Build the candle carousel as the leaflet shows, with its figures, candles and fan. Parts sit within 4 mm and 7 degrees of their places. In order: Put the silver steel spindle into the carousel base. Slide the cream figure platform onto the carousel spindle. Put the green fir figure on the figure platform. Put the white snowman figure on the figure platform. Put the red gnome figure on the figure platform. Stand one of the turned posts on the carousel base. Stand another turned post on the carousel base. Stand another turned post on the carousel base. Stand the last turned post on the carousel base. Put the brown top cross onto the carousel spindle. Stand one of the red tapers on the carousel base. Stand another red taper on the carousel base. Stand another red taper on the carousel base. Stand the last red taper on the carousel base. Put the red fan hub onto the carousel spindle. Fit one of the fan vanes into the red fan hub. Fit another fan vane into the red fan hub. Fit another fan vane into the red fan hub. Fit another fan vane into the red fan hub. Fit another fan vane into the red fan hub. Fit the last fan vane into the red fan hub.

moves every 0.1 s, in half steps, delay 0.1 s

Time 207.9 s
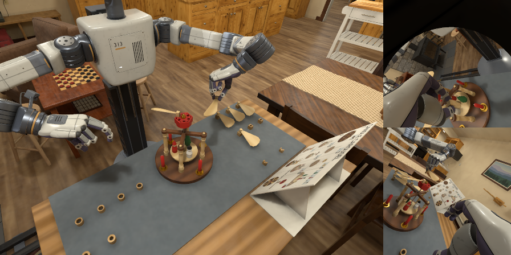C543 R431613356540591507590459516070t515504624i524589625m507589626r490540566l479539560e324594391 L522612416490598483595504468000t515464624i516442625m507455563r490457556l478458551e544593490

L427454454498536500500e452442424
L425470452498538500500e444456426
L420490449498538500500t502489496e436464425
L416512448498538500500e429478425
L422520449498534498500e429488433
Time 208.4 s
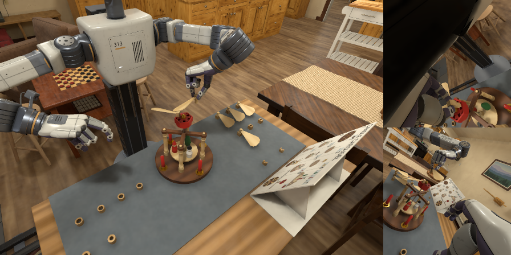C543 R431613356540591507590460516070t515504624i524589625m507589626r490540566l479539560e324594391 L501604403484598486579503438000t515464624i516442625m507455563r490457556l478458551e530579470

L434524456498528498500e435492444
L453530471498520500500e454498463
L477536486498510500500e483508485
L493532495
L500518500
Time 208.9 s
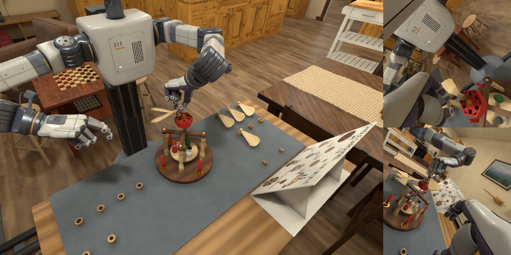C543 R431613356540591507590459516070t515504624i524589625m507589626r490540566l479539560e324594391 L488612395482598487565502424000t516464624i516442625m507455563r490457556l478458551e516577458

L500506500500500500500
hold
hold
L500502500501502504500
L500506502501506506500
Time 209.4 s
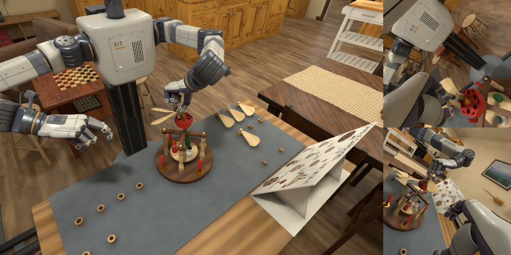C543 R431613356540591507590459516070t515504624i524589625m507589626r490540566l479539560e324594391 L488613395482598487565502424000t516464624i516442625m507455563r490457556l478458551e517579458

L500508502
L500506500
L500512500
L500520500
L502524500
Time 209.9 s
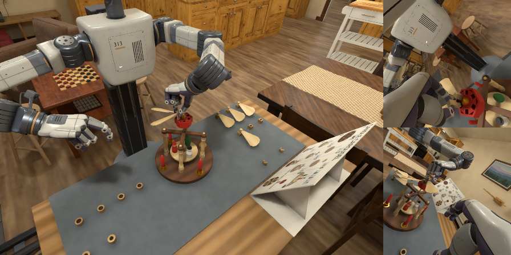C543 R431613356540591507590459516070t515504624i524589625m507589626r490540566l479539560e324594391 L488616395480597488563504423000t516464624i517442625m507455563r490457556l478458551e516580458

L502522500
L502514500
hold
hold
hold
hold
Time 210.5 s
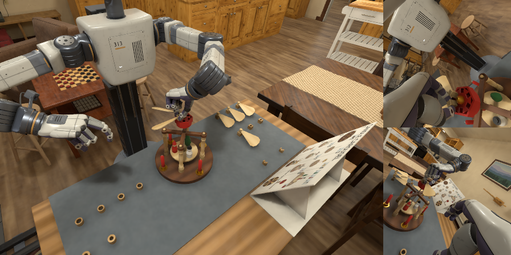C543 R431613356540591507590459516070t515504624i524589625m507589626r490540566l479539560e324594391 L488619395480597489563504423000t516464624i516442625m507455563r490457556l478458551e517583458

Lt501494498i501505498
Lt500501500i500501500
Lt500502500i500498500
Lt500502500i500498500
hold
hold
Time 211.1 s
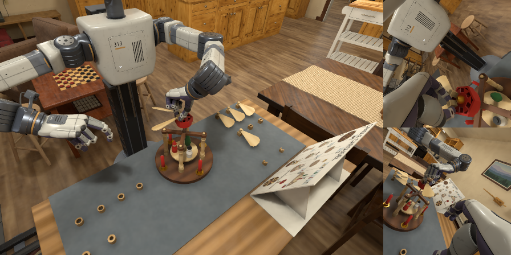C543 R431613356540591507590459516070t515504624i524589625m507589626r490540566l479539560e324594391 L488619395480597489563504423003t516466624i517440625m507455563r490457556l478458551e517583458

L496490499
L491472494
L494462499500496500500t500505500i499495500m500501504r500500503l500502503
L507470515502490500500t500506500r500501504l500501503
L528484539506482499500m500501508r500502507l501502506e552490543
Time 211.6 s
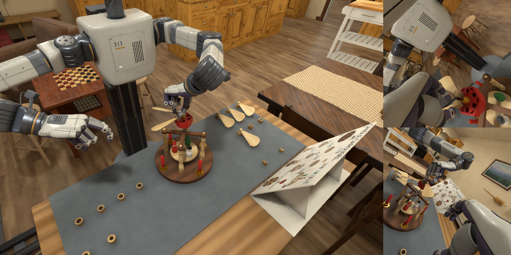C543 R431613356540591507590459516070t515504624i524589625m507589626r490540566l479539560e324594391 L487615395480597488564504423005t516467624i516438625m507455564r490457556l478458551e516581457

L551494561508476498500i499498500m499500505l501500504e575498566
L567500576510468498500m499499504r500500504l500500503e587506584
L570504582512466500500m500500502r500500502l500500502e580508594
L570512584514464499500m500500502r500500502e573512599
L568522582514464499500m500500502e564514601
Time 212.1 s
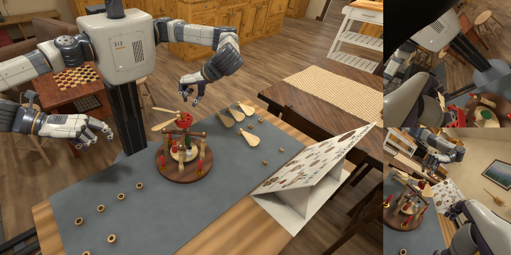C543 R431613356540591507590459516070t515504624i524589625m507589626r490540566l479539560e324594391 L500613411484598491580508441012t515472624i515434625m506456571r490459564l478460557e534580475

L567532580514464497500m500500502r500500502l501500501
L567542578514466497500m500500502
L564548575512466498500l501501501
L564552573512464498500e529520594
L562552573512464498500e523516591
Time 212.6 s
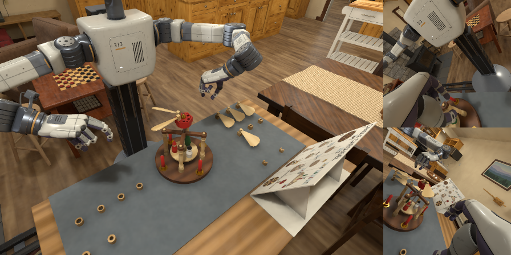C543 R431613356540591507590459516070t515504624i524589625m507589626r490540566l479539560e324594391 L518622432488599498595511471012t515472624i515434625m506456574r490459566l479460559e548586501

L562552573512466498500e516518589
L562554573512466498500e509520586
L564552573512466498500e505512585
L564552575514464497500
L564552575512464498500
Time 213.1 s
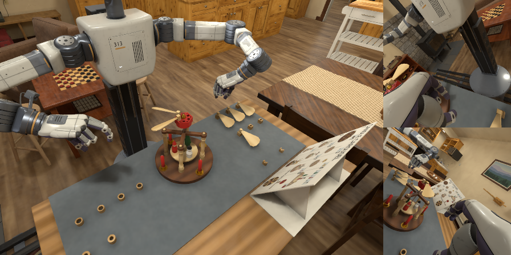C543 R431613356540591507590459516070t515504624i524589625m507589626r490540566l479539560e324594391 L535636451489599505599510504012t515472624i515434625m506456574r490459566l479461559e552590525

L564552575512466498500
L564552573512466498500
L564554573514464497500
L564552573514466497500
L564552575512466498500e488502549
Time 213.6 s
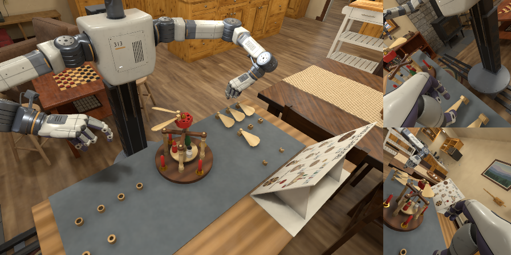C543 R431613356540591507590459516070t515504624i524589625m507589626r490540566l479539560e324594391 L551650471488598513593506536012t515472624i515434625m506456574r490459566l479461559e550594543

L564552573512466498500e488498541
L558548566511468496500
L546538554509474496500
L530526535506484499500
L513510516
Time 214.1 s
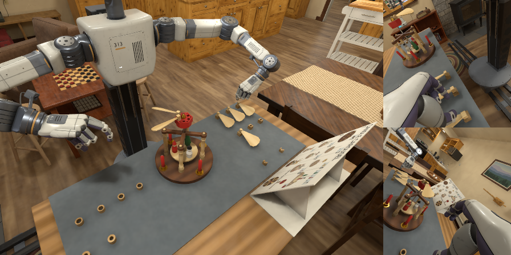C543 R431613356540591507590459516070t515504624i524589625m507589626r490540566l479539560e324594391 L567662489486597519579500562012t515472624i515434625m506456574r490459566l479461559e547595553

hold
L500500498500500498500
hold
hold
Re498490500 L496520503500500502500e501496494
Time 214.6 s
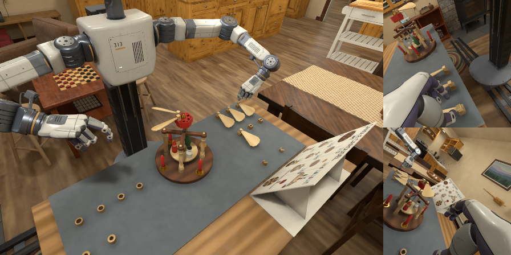C543 R431613356540591507590459516070t515504624i524589625m507589626r490540566l479539560e324594391 L568664491486597519577499564012t515472624i515434625m506456574r490459566l479461559e547595553

L495540507501498506500
L495550507501498506500
L495548507499498506500
L497528505
L498510502
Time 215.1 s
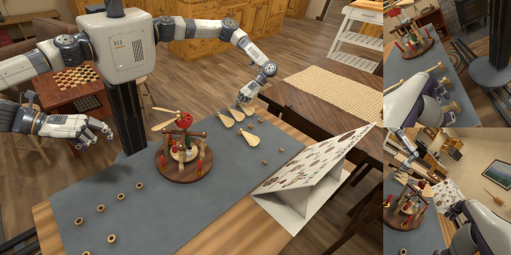C543 R431613356540591507590459516070t515504624i524589625m507589626r490540566l479539560e324593391 L567673492481596520576501565012t515472624i515434625m506456574r490459566l479461559e547597551

hold
Lt499497500i500504500
hold
Li500504500
Lt500497500i500504500
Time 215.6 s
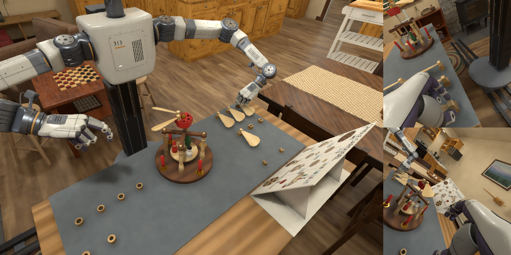C543 R431613356540591507590459516070t515504624i524589625m507589626r490540566l479539560e324593391 L567674492481596519576502565009t515471624i515436625m506456574r490459566l479461559e547598551

Li500504500
Lt500497500i500505500
Lt500497500i500505500
Li501505500
Lt500501501i500501500
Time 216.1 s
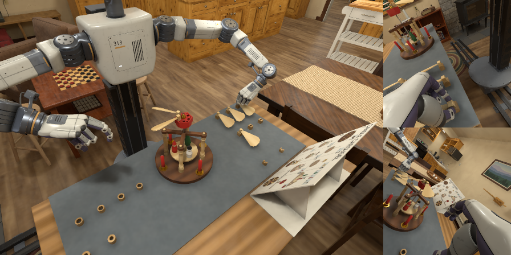C543 R431613356540591507590459516070t515504624i524589625m507589626r490540566l479539560e324593391 L567674492481596519576502565003t515467624i516442626m506456574r490459566l479461559e547598551

Lt501497499i501505498m500500499r500500499
Lt501491497i501509496m500500497r500500497l500500498
Lt501488496i502512496
L500498500i502511496m500500497r500500497l501500497
L500486500m500500497r500500497
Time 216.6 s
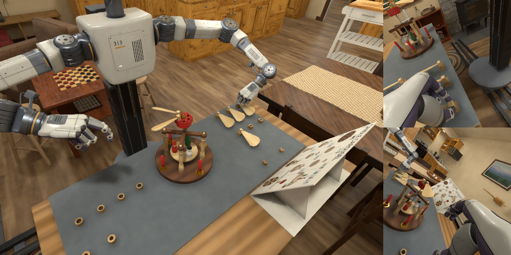C543 R431613356540591507590459516070t515504624i524589625m507589626r490540566l479539560e324593391 L567674492481596519576502565001t515466624i516444625m506456572r490459564l479461558e547598551

L500474500m500500497l501499497
L500466500t501489497m500500497r500500497
L500468500m500500497l500500498
L500480500m500500497r500499497l500500498
hold
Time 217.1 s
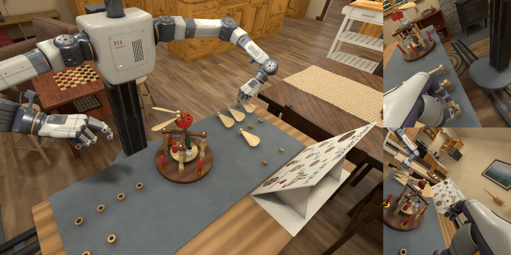C543 R431613356540591507590459516070t515504624i524589625m507589626r490540566l479539560e324593391 L567668492481596519576502565001t515466624i516444625m506456568r490460560l479460554e547596553

L500500500m500500497r500499497l500499498
hold
hold
L492490489502490500500m500499498r500499499l500499499
L481480479502480500500
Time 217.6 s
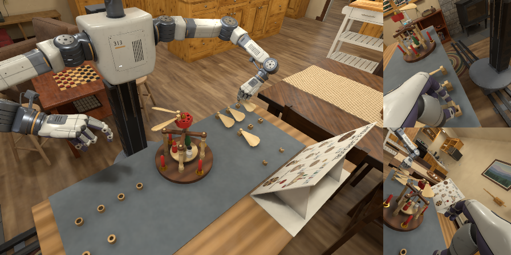C543 R431613356540591507590459516070t515504624i524589625m507589626r490540566l479539560e324593391 L567667492481596519576502565001t515466624i516444625m507456564r490459557l478459552e547596553

L473470469500472498500
L468462462500464498500
L463458459500462498500
L463458457500460498500
L463458457500460500500
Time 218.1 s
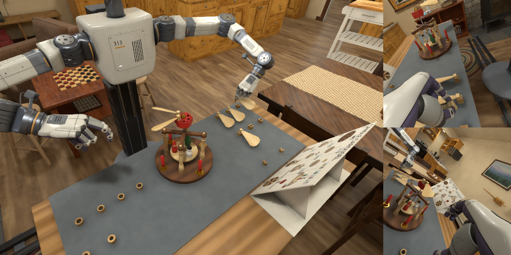C543 R431613356540591507590459516070t515504624i524589625m507589626r490540566l479539560e324593391 L560659484478596515556500583001t515466624i516444625m507455562r490458556l478459551e544593560

L463458457500460500500
L463458457500460500500
L463460459500460498500
L463458457502460498500
L463458457502462500500
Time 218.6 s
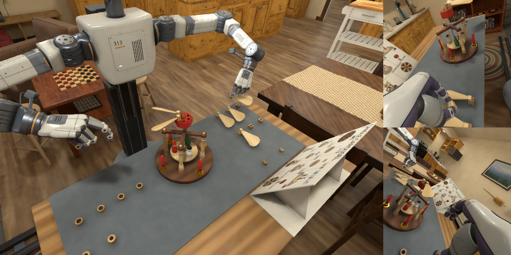C543 R431613356540591507590459516070t515504624i524589625m507589626r490540566l479539560e324593391 L550648472475597507523499597001t515466624i516444625m507455562r490458556l478459551e541591567

L463458457500460500500
L463460457500460500500
L463458457500460498500
L463458457500460498500t502488496r499499499
Re500500498 L461460457500460500500e513486475
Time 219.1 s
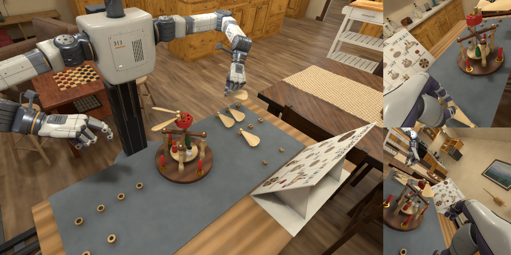C543 R431613356540591507590459516070t515504624i524589625m507589626r490540566l479539560e324593391 L540637461476597498488499599001t515466624i516444625m507455562r490458556l478459551e541590567

L461460457500460500500
L463458457502460500500
L463458457502460500500
L462458455502460500500
L462460455500460500500
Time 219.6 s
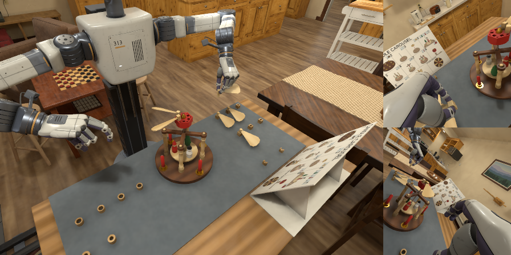C543 R431613356540591507590459516070t515504624i524589625m507589626r490540566l479539560e324593391 L530626449479597491454498589001t515466624i516444625m507455562r490457556l478458551e546586557

L460460455500460498500
L461460457502460498500
L461458457502460500500e509456396
L462458455502460500500e503450397
L460460455502460498500
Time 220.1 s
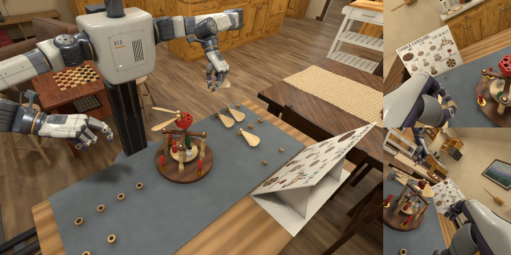C543 R431613356540591507590459516070t515504624i524589625m507589626r490540566l479539560e324593391 L520615437484598485426498567001t515466624i516444625m507455562r490457556l478458551e551578534

L460466455502462498500
L458472453500462498500
L458484453500460500500
L455496452500460500500e460460396
L455506448502460498500e447446399
